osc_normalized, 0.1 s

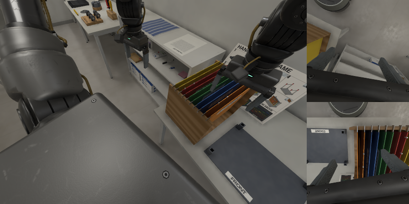R 457 30 330, 0 0 -100, 0 100 0, 110. L 411 440 302, 0 0 -100, 0 100 0, 110. Base. Head 43 54. Camera 106 49 634, 43 40 -81, 68 -73 0

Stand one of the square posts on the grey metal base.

[0.000, 0.000, 0.000, 0.000, 0.000, 0.000, -1.00, 0.000, 0.000, 0.000, 0.000, 0.000, 0.000, -1.00, 0.007, 0.000, -0.043, 0.000, 0.000]
